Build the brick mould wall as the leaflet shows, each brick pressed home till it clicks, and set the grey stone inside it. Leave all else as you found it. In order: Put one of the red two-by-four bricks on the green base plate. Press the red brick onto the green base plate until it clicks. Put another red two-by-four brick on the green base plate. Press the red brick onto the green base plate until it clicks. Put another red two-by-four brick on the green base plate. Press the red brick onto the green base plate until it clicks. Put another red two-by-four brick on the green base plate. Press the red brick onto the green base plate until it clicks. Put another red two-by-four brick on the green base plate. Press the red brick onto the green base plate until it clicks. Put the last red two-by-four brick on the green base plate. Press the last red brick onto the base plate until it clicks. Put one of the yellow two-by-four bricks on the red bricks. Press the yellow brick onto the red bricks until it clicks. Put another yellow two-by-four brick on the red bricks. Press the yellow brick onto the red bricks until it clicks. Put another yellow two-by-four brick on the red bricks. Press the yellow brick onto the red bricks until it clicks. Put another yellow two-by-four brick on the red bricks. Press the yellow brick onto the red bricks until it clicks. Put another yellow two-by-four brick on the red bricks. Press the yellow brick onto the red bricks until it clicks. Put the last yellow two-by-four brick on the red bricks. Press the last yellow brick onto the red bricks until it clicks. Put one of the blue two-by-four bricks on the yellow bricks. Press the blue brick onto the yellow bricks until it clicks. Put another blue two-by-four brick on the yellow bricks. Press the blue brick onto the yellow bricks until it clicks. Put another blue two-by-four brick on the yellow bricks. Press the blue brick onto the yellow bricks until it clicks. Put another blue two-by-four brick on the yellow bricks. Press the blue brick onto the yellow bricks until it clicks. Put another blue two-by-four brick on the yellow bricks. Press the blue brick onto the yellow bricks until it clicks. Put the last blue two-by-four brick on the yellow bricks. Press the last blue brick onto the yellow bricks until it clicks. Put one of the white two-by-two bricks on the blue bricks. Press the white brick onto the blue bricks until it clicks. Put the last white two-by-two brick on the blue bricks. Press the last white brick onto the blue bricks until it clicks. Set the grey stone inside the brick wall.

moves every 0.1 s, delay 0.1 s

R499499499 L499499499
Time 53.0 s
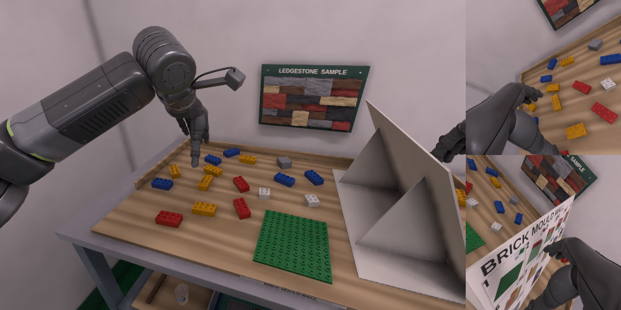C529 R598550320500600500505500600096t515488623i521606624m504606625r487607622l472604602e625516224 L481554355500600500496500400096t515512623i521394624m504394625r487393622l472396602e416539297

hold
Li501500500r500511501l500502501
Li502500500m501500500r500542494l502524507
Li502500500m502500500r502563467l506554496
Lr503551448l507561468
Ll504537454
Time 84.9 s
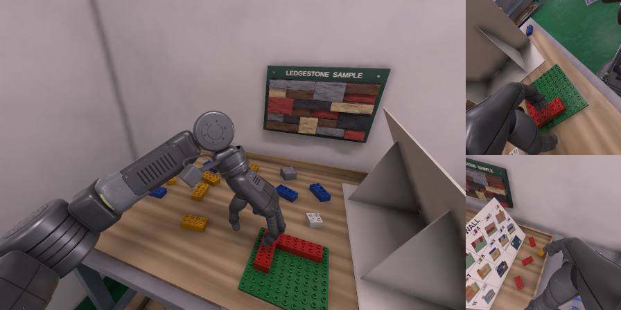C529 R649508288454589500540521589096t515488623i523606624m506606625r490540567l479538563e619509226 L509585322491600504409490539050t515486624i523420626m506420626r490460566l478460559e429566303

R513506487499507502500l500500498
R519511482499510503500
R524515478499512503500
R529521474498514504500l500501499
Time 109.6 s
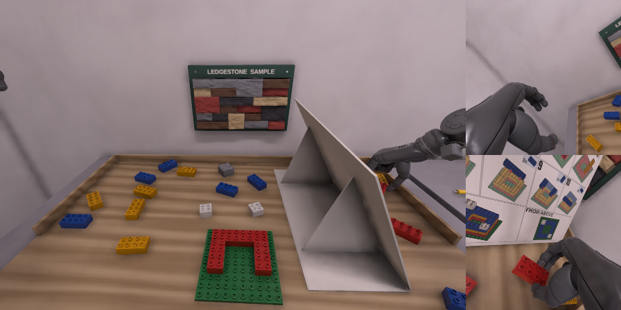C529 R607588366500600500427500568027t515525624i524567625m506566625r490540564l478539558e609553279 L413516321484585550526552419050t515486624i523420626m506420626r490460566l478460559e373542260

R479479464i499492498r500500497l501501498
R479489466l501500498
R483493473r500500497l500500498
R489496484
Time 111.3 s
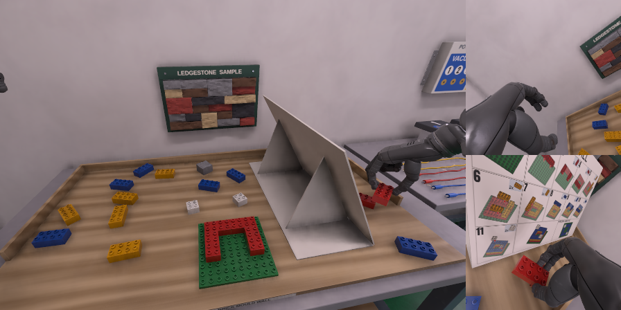C529 R597580352500600500427500568027t514524624i523566625m506566625r490542556l478542551e623551264 L413517322484585550526552419050t515486624i523420626m506420626r490460566l478460559e373543260

B489528460
B494516477
hold
hold
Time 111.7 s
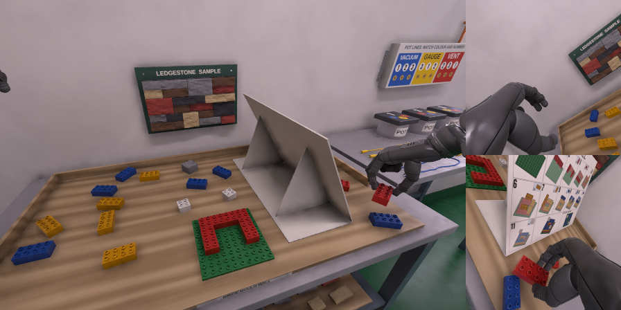C529 R597580352500600500427500568027t514524624i523566625m506566625r490542556l478542551e624552264 L414517322484585550527552419050t515486624i523420626m506420626r490460566l478460559e375543261

hold
hold
hold
hold
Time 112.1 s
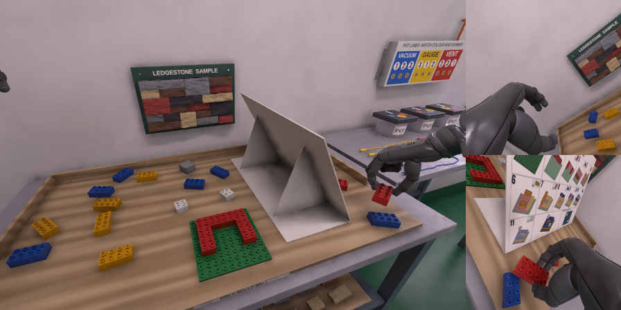C529 R597581352499600500427500568027t514524624i523566625m506566625r490542556l478542551e622551263 L413517322484585550526552419050t515486624i523420626m506420626r490460566l478460559e373543260

hold
hold
R490495488500503500500
R478490476500506500500
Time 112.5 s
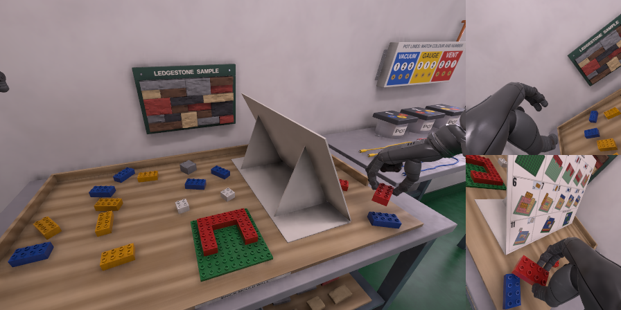C529 R597580352500600500427500568027t514524624i523566625m506566625r490542556l478542551e623551263 L413517322484585550526552419050t515486624i523420626m506420626r490460566l478460559e373543260

R467484463500511500500
R461482457500515500500
R457481454500517500500
R457482455500518500500
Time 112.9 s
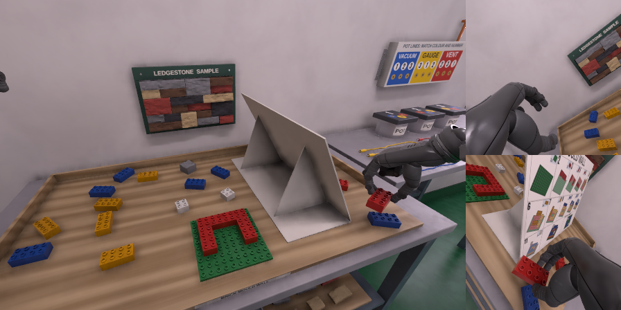C529 R585575339500600500437500578027t514524624i523566625m506566625r490542556l478542551e629551253 L413517322484585550526552419050t515486624i523420626m506420626r490460566l478460559e373543260

R457483455499518500500e505488487
R455484456499518501500
R450488460499517501500
R445493467499514500500
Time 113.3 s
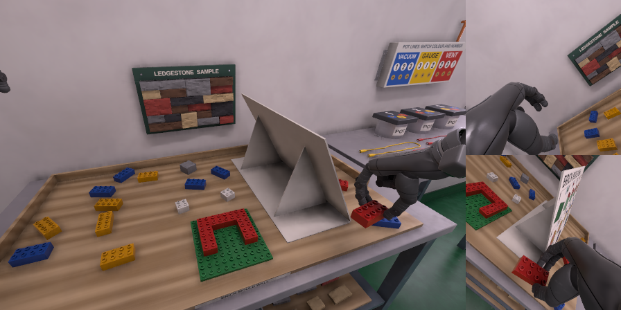C529 R568569322500600501458500591027t514524624i523566625m506566625r490542556l478542551e631547248 L413517322484585550526552419050t515486624i523420626m506420626r490460566l478460559e373543261

R439502479499509500500
R437511491e472481541
R436519501e465485546
R436521507e458487548
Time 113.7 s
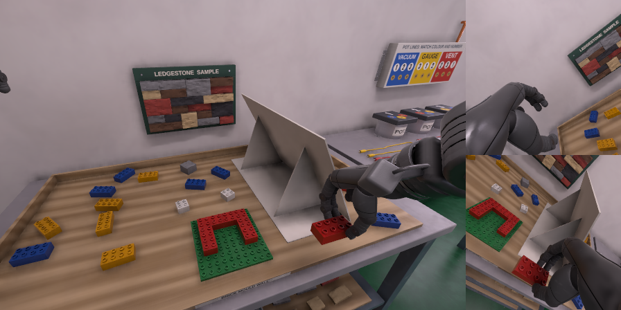C529 R544569313501600500471500596027t514524624i523566625m506566625r490542556l478542551e623539260 L413517322484585550526552419050t515486624i523420626m506420626r490460566l478460559e373543261

R437523509
R438522509
R439524508
R441524509e445503535
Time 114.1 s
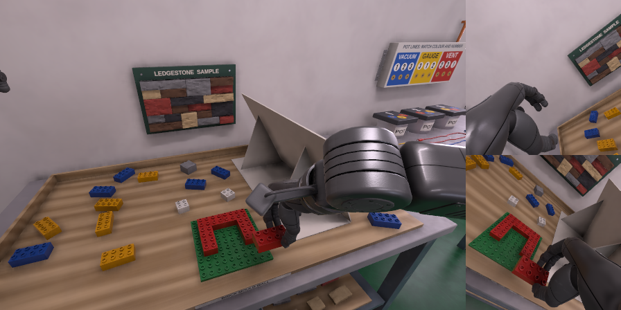C529 R519579316501600499471501596027t514524624i523566625m506566625r490542556l478542551e604536279 L413517322484585550526552419050t515486624i523420626m506420626r490460566l478460559e374543260

R454524507e456505525
R469521504
R487511501
R497503500
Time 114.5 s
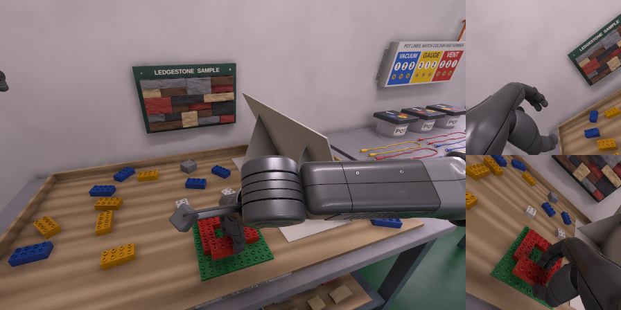C529 R500588319501600499471501596027t514524624i523566625m506566625r490542556l478542551e587537290 L413517322484585550526552419050t515486624i523420626m506420626r490460566l478460559e374542260

hold
hold
R501499499
hold
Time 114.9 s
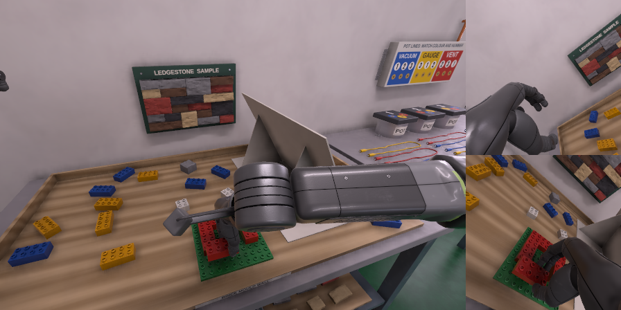C529 R498589320500600500471500596027t514524624i523566625m506566625r490542556l478542551e585538291 L413517322484585550526552419050t515486624i523420626m506420626r490460566l478460559e374542260

hold
R502499499
hold
R502499499
hold
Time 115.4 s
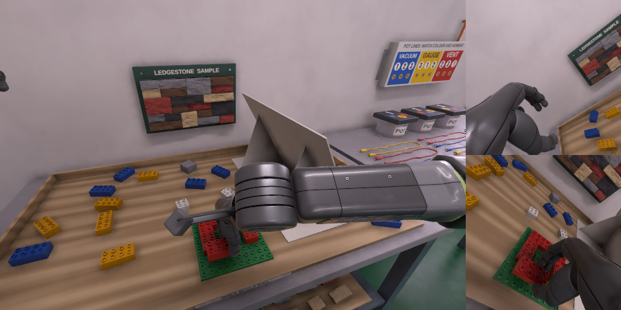C529 R499589320500600500471500596027t514524624i523566625m506566625r490542556l478542551e585538291 L413517322484585550526552419050t515486624i523420626m506420626r490460566l478460559e374543260

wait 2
R499500499501499501500
R497501499501498502500
R498508499
R500514499
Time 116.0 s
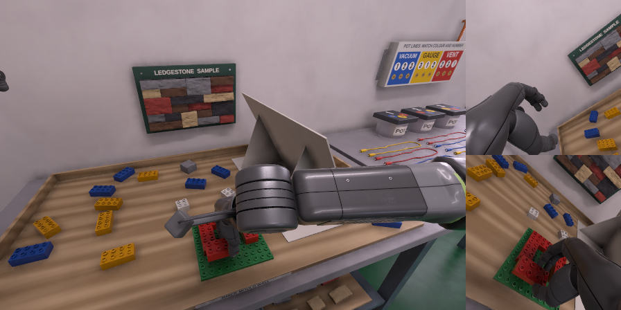C529 R498590320499600500470499595027t514524624i523566625m506566625r490542556l478542551e586539291 L413517322484585550526552419050t515486624i523420626m506420626r490460566l478460559e374543260

R501514500
R501510500
R500505501
R500503501
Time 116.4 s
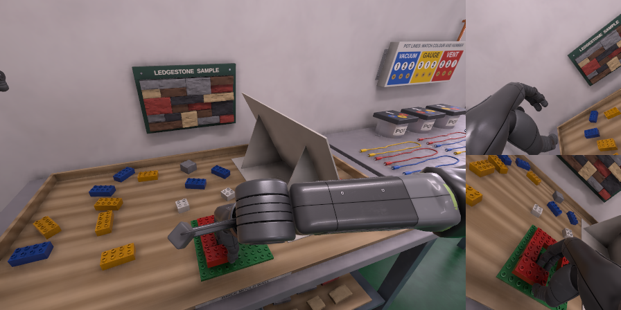C529 R498595320499600500469499595027t514524624i523566625m506566625r490542556l478542551e586542292 L413517322484585550526552419050t515486624i523420626m506420626r490460566l478460559e374543260

hold
hold
R501500499
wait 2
Rt500508498i500497499m500496498
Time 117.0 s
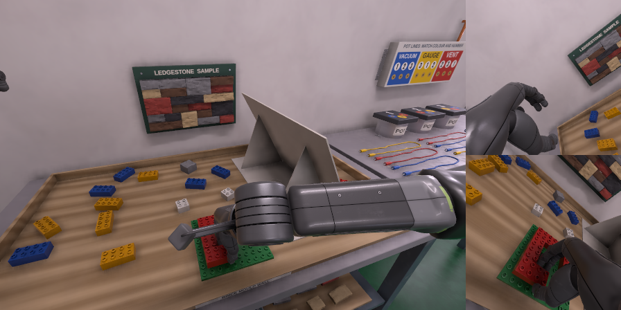C529 R497596320499600500469499595028t514524624i523566625m506566625r490542556l478542551e585543292 L413517322484585550526552419050t515486624i523420626m506420626r490460566l478460559e374543260

R501499499t500499500i500499500m500499500
Ri500501500m500501500
R501497499t500499500i500502500m500502500
R501492499t500499500i500503500m500503500
R501485499500500500500t500498500i500503500m500503500
R500482497497501498500t500492500i500509500m500510500r500500503l501498502
R500483493493501497500t501492500i500510500m500510500r500499504l501498503e493486499
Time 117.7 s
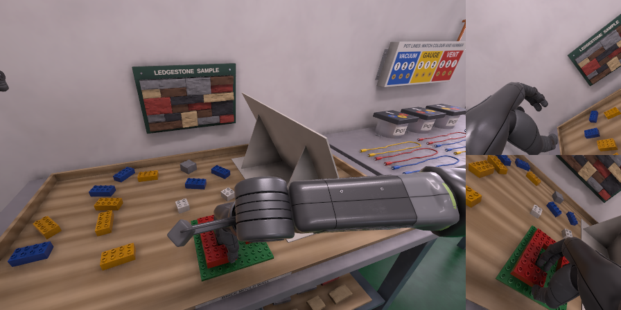C529 R497593320499600500469499595033t514521624i523569625m506569625r490542556l478542551e586541292 L413517322484585550526552419050t515486624i523420626m506420626r490460566l478460559e374543260

R498490480493500497500t501495500r500497505l500498505e491486499
R497497470495500498500r500499505l500499504
R498508476497500499500r500499504
R500516490r500501503l501500502
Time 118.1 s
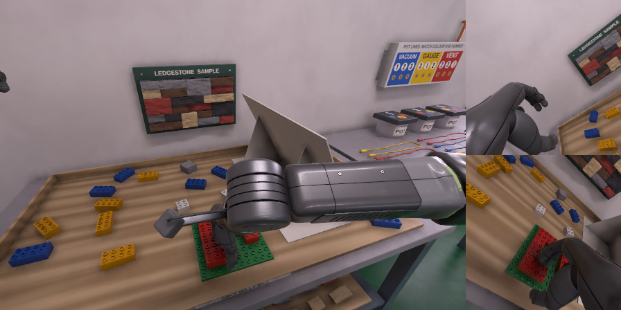C529 R497589315502600493470507595049t515515624i524579625m506579625r490540561l478539555e583537292 L413517322484585550526552419050t515486624i523420626m506420626r490460566l478460559e374543260

R501521498r500500502
R501521498r500500502l500500502
R502521497l500500502
Ri501504501m501503502
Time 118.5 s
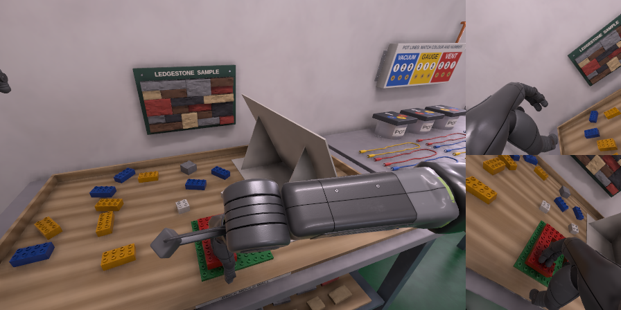C529 R496594312501600494470506595047t515514624i523576625m506577623r490540565l479539558e582540293 L414517322484585550526552419050t515486624i523420626m506420626r490460566l478460559e374543261

Ri501505501m501504503
Ri501506501
Rm501505504
R502507497i501507501m501506504
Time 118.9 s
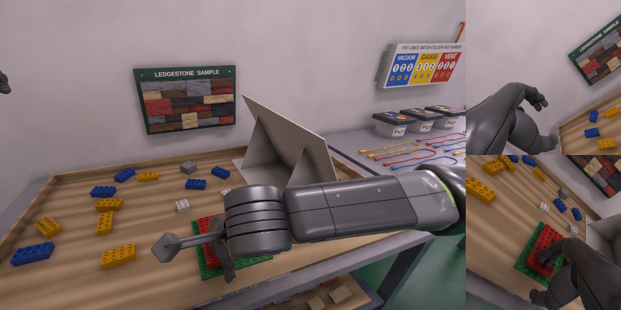C529 R496594313501600496470504595047t515514624i523576624m506577623r490540566l479539560e582540293 L413517322484585550526552419050t515486624i523420626m506420626r490460566l478460559e373543261

R502489497i501508502m502506505
R505474502m501505504
R511465509i500502500e508481491
R519460514i499497499m499498498e513483489
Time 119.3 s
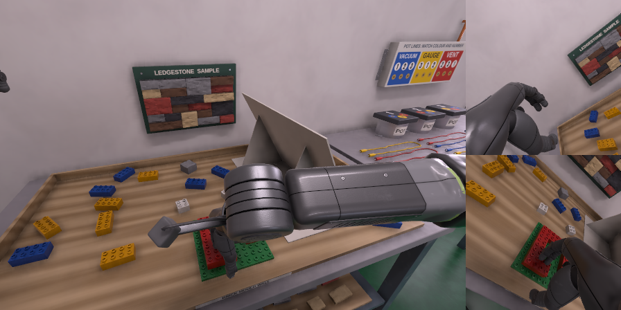C529 R497587312503600492470509595054t515514624i524584626m507583628r490540566l479539560e583537291 L413517322484585550526552419050t515486624i523420626m506420626r490460566l478460559e374543260

R525453519i499496499m499497498e516484486
R527449523m499497498e517486487
R528447526e513484487
R528448526
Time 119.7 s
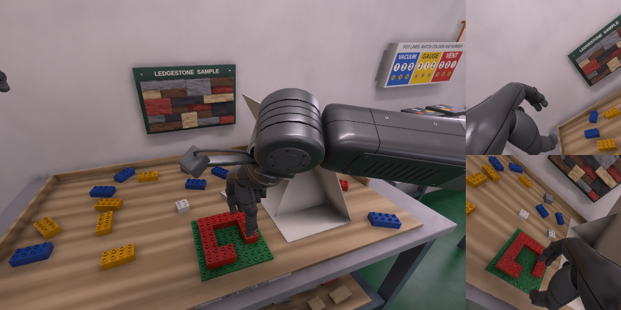C529 R506569321502600491470509595051t515514624i523580625m506580626r490540566l479539560e589531287 L414517322484585550526552419050t515486624i523420626m506420626r490460566l478460559e374543261

R529447525
R528447524
R528447524
R528449524
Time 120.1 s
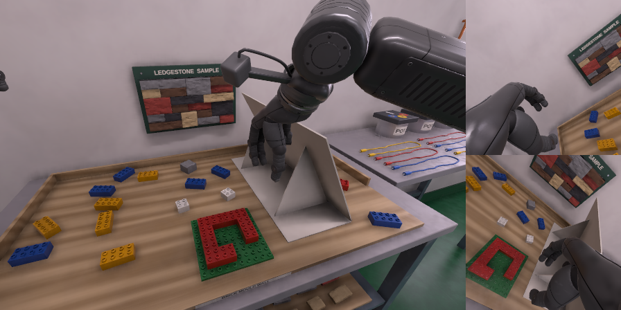C529 R518548331502600490470510595050t515514624i523580625m506580625r490540566l479539560e592525282 L413517322484585550526552419050t515486624i523420626m506420626r490460566l478460559e374543260

R529448525e489479494
R530450526
R533452528
R537469531501502500500
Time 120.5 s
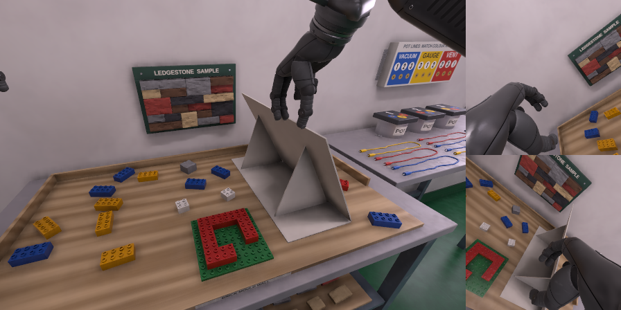C529 R529527342502599490470510595050t515514624i523580625m506580625r490540566l479539560e589518280 L413517322484585550526552419050t515486624i523420626m506420626r490460566l478460559e374543260

R541494534501505500500
R542519534502509500500
R539536530502512500500
R535544525502514500500e523523502
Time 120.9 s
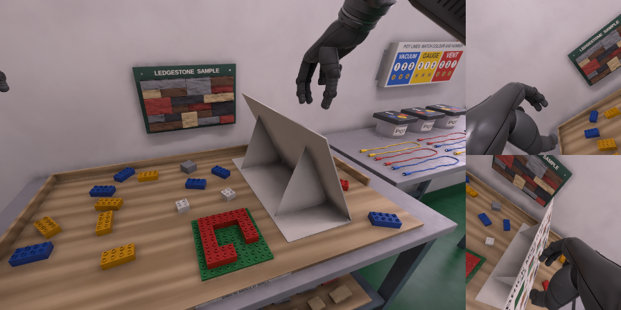C529 R545527355502600491478509597050t515514624i523580625m506580625r490540566l479539560e586518281 L413517322484585550526552419050t515486624i523420626m506420626r490460566l478460559e374543260

R532545523502516500500e521522500
R531544523503517500500e518520500
R530545523503518500500
R530545523503518500500
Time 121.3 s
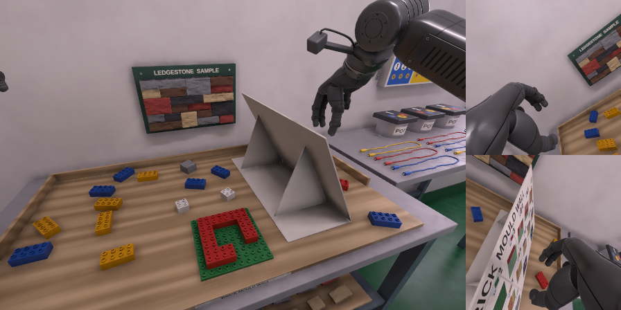C529 R558545365500600494500506600050t515514624i523580625m506580625r490540566l479539560e594526282 L413517321484585550526552419050t515486624i523420626m506420626r490460566l478460559e373543260

R531545523502518500500
R531544523502517500500
R532545523503517499500
R531546523503516499500e499519507
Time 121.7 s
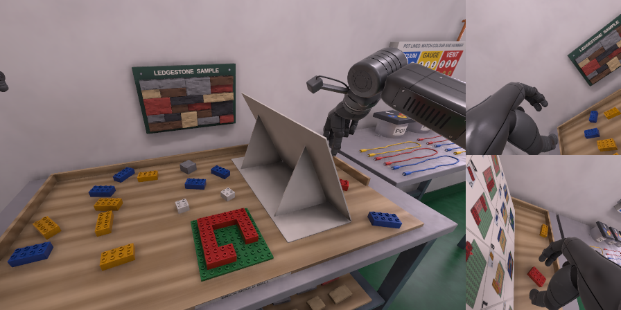C529 R570564375499600497525503597050t515514624i523580625m506580625r490540566l479539560e598535283 L413517321484585550526552419050t515486624i523420626m506420626r490460566l478460559e373543260

R530547524502515499500e494520508
R526542520502513500500e493519509
R519535514501509500500e494516506
R511523507501506499500e495510505
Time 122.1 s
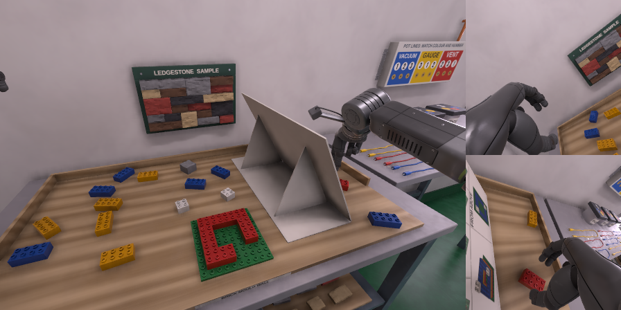C529 R581583384499600500543501590050t515514624i523580625m506580625r490540566l479539560e596543287 L413517321484585550526552419050t515486624i523420626m506420626r490460566l478460559e373543260

R504510502
hold
hold
hold
R499512499500499500500t500502500i500497500m500497500
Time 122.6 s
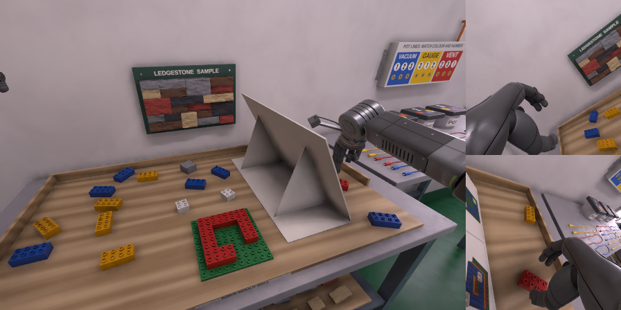C529 R583587386500600500546500589050t515514624i523580625m506580625r490540566l479539560e595546288 L413517321484585550526552419050t515486624i523420626m506420626r490460566l478460559e373543260

R498523499500498500500t500504500i500495500m500495500
R498528499500498501500t500504500m500495500
R500522499t500504500i500495500m500495500
R500514499t500504500i500495500m500495500
